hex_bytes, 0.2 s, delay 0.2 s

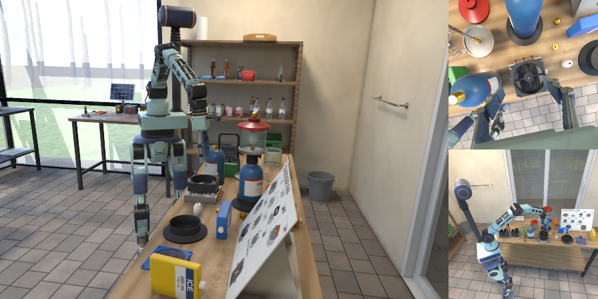R -73 388 1312, 13 99 -3, -14 -1 -99, 98. Base. Camera 573, 1 26 97, 100 -3 0

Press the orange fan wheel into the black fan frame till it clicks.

8875DA74580A7D77CD97D800800800
